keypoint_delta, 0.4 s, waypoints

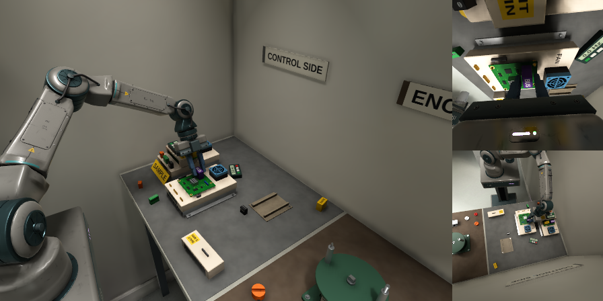R -111 587 806, 24 91 -35, 83 0 56, 27. Camera 670, -1 53 85, 100 2 0

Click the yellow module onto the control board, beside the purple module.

R501479501501500500500500500
